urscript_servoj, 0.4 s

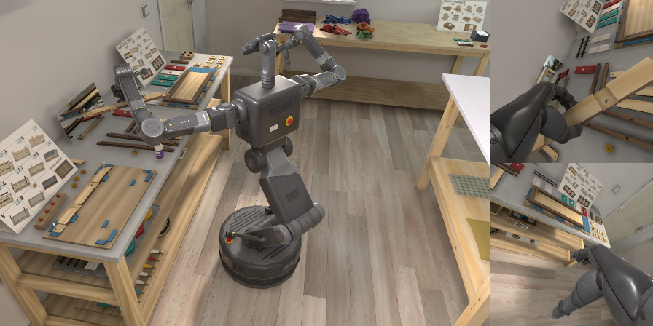R joints 14 80 35 120 97 -98 13, 328 -395 275, 0 0 -100, 95 30 0, 96, tips 15 -12 123, 21 106 124, 4 106 125, -13 107 122, -28 104 102. L joints 82 77 -46 88 85 -87 2, 465 497 262, -1 0 -100, -99 11 1, 33, tips 15 -22 124, 24 -70 125, 7 -70 125, -9 -35 61, -21 -40 53. Torso joints 295. Base. Camera -1100 1050 1119, 61 -50 -62, -63 -78 1
servoj([0.2374, 1.4014, 0.6043, 2.0933, 1.6878, -1.7155, 0.2201]) # right
rq_move(0) # right
set_thumb([0.015, -0.012, 0.123]) # right
set_index([0.021, 0.106, 0.124]) # right
set_middle([0.004, 0.106, 0.125]) # right
set_ring([-0.013, 0.107, 0.122]) # right
set_little([-0.028, 0.104, 0.102]) # right
servoj([1.4357, 1.3455, -0.8105, 1.5311, 1.4752, -1.5173, 0.0302]) # left
rq_move(167) # left
set_thumb([0.015, -0.022, 0.124]) # left
set_index([0.024, -0.070, 0.125]) # left
set_middle([0.007, -0.070, 0.125]) # left
set_ring([-0.009, -0.035, 0.061]) # left
set_little([-0.021, -0.040, 0.053]) # left
set_torso([0.295])
set_base([0.000, 0.000, 0.0000])

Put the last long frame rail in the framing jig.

servoj([0.2323, 1.4113, 0.5892, 2.0820, 1.6856, -1.6986, 0.2124]) # right
servoj([1.4381, 1.3303, -0.8137, 1.5195, 1.4665, -1.5187, 0.0297]) # left
rq_move(207) # left
set_thumb([0.017, -0.040, 0.120]) # left
set_index([0.023, -0.061, 0.123]) # left
set_middle([0.006, -0.062, 0.123]) # left
set_ring([-0.010, -0.035, 0.061]) # left
set_little([-0.021, -0.039, 0.053]) # left
set_base([-0.088, 0.014, 0.1942])
